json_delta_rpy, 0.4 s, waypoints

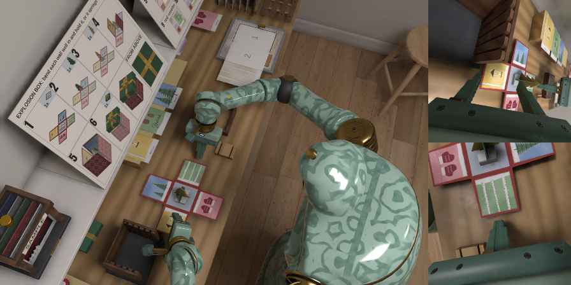R 551 -114 831, -4 37 -93, 100 9 0, 0. L 510 161 873, 48 -47 -74, 8 -82 57, 72. Base. Camera 272 429 2077, 18 -43 -88, -91 -42 2

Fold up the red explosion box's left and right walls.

{"right": {"position": {"x": -0.3, "y": -0.2, "z": 0.5}, "grip": 0.01}, "left": {"position": {"x": -0.3, "y": 0.6, "z": -11.7}, "rotation": {"roll": -0.4, "pitch": 0.2, "yaw": 0.2}}, "base": {"forward": 0.0, "left": -0.1, "turn_left": 0.0}}
